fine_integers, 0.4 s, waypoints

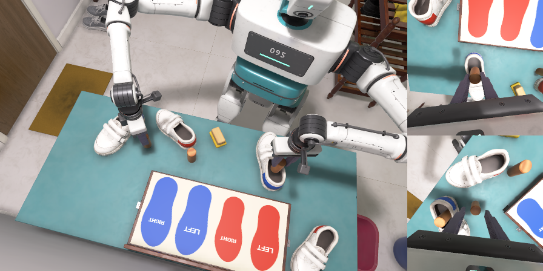R 490 -312 98, 0 0 -100, 67 75 0, 58. L 366 167 136, 0 1 -100, 49 -87 -1, 32. Base. Camera 743 40 961, -38 -16 -91, -47 88 3
49002,-31175,9798,-11177,-29334,-25,5837,36610,16730,13564,-30327,-7958,-23,3241,0,0,0

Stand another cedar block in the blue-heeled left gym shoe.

48918,-31137,7066,-11172,-29335,-23,5837,36581,16777,9035,-30334,-7953,-25,2242,0,0,1
